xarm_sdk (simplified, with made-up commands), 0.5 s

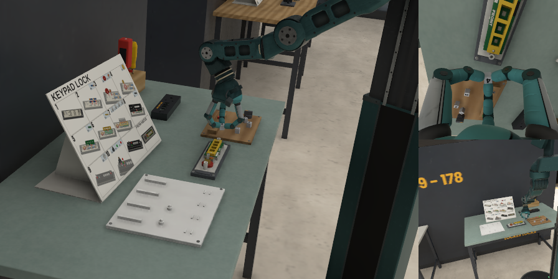R 212 -433 64, 3 -4 -100, 25 -97 4, 14, tips 0 -16 136, 13 8 136, -12 7 136. Base. Camera 1490 613 744, -70 -59 -40, -68 73 9
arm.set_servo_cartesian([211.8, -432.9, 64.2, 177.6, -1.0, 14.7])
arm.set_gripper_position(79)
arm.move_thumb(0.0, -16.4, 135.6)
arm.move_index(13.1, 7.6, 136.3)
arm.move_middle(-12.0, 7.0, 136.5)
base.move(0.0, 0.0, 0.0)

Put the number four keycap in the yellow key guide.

arm.set_servo_cartesian([240.0, -417.4, 75.6, 181.1, -2.8, 56.7])
arm.set_gripper_position(0)
arm.move_thumb(0.0, -13.7, 133.9)
arm.move_index(10.1, 3.6, 134.4)
arm.move_middle(-10.2, 3.1, 135.0)
